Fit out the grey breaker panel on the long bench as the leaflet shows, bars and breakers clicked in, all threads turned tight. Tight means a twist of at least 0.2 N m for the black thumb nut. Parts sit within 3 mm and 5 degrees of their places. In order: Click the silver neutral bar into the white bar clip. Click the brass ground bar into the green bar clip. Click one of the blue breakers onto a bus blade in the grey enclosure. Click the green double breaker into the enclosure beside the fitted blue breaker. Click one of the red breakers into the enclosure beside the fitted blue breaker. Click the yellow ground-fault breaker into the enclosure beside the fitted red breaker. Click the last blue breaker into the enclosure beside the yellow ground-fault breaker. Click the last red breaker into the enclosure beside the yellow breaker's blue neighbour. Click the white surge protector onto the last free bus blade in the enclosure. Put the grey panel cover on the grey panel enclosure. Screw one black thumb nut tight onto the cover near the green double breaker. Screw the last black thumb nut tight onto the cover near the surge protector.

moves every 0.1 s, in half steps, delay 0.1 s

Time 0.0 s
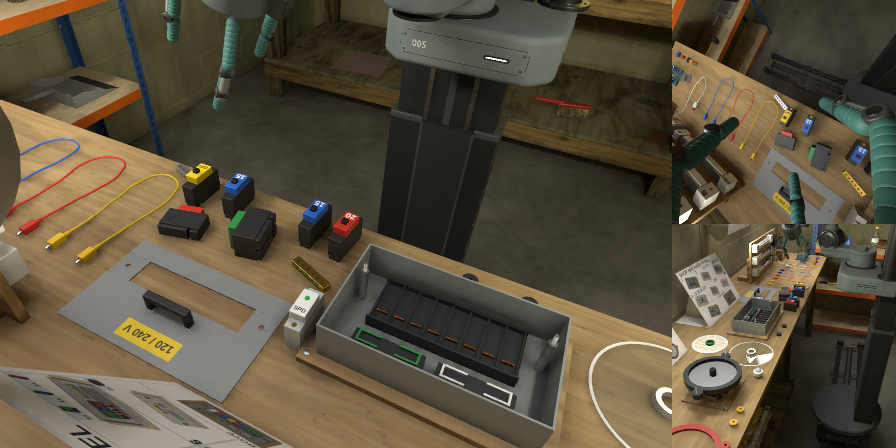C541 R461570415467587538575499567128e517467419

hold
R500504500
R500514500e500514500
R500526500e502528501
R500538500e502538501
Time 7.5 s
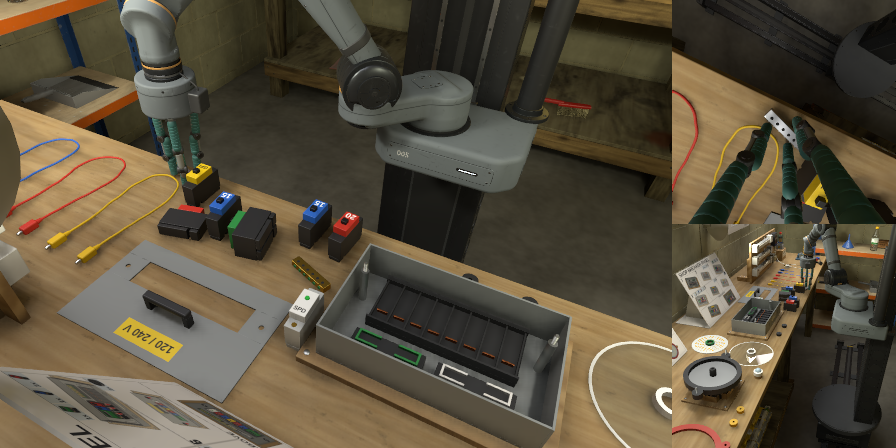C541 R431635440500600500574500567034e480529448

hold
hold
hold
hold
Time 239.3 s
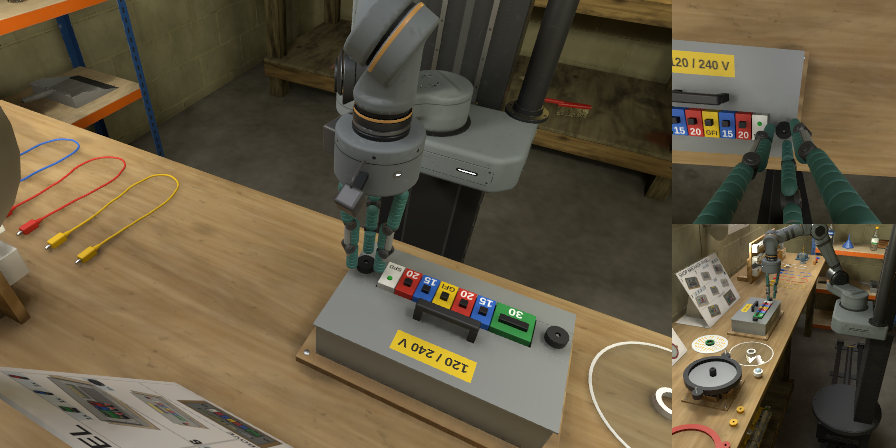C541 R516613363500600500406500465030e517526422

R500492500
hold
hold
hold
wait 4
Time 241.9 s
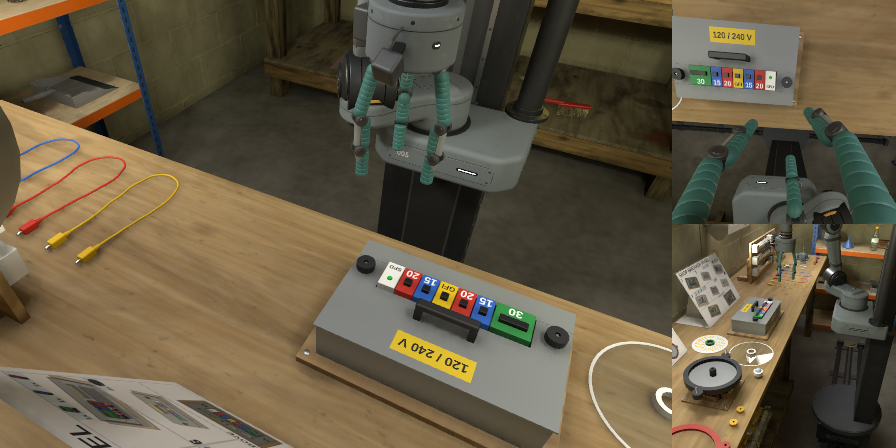C541 R524585379500600500406500465080e520519438

hold
hold
hold
hold
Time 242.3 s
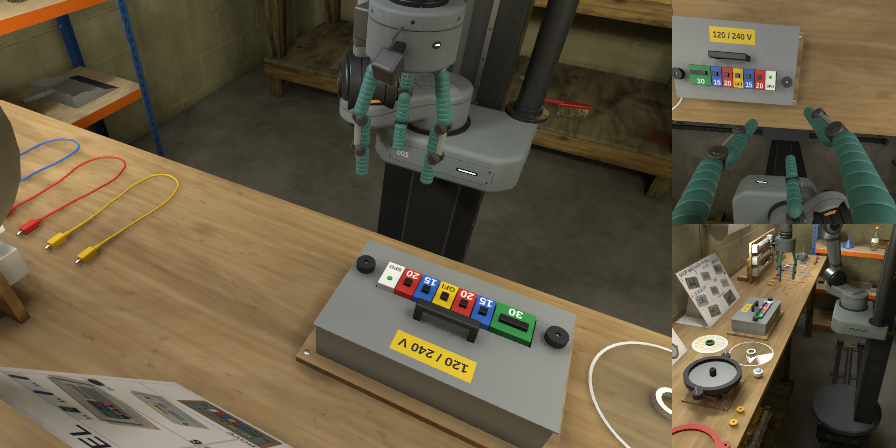C541 R524585379500600500406500465080e520519438

hold
hold
hold
hold
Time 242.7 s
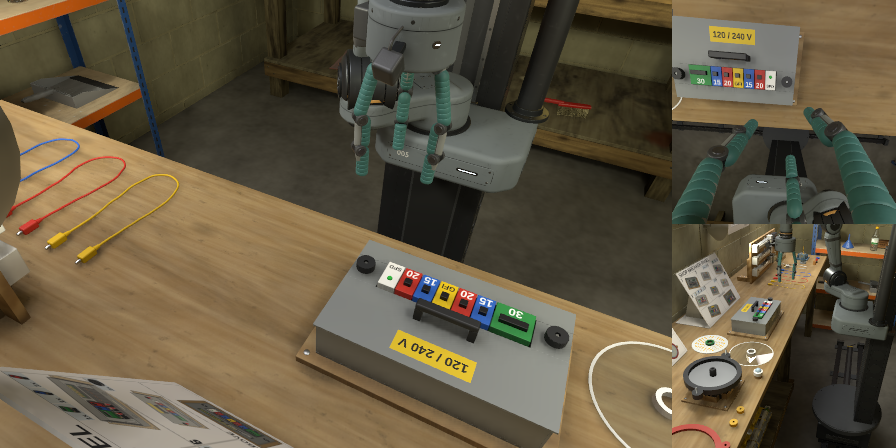C541 R524585379500600500406500465080e520519438

done
